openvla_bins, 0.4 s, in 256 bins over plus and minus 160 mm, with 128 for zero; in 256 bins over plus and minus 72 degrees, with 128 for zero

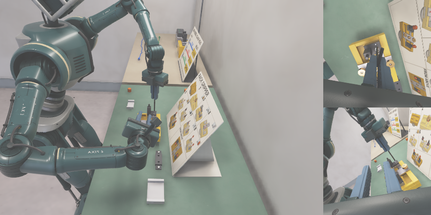R -61 33 839, 5 -50 87, 91 38 17, 24. L -32 -52 1091, -3 84 54, 86 30 -42, 4. Base. Camera 705, 5 -85 -53

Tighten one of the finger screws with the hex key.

128 128 128 128 128 128 57 128 129 128 125 197 173 0 128 128 128
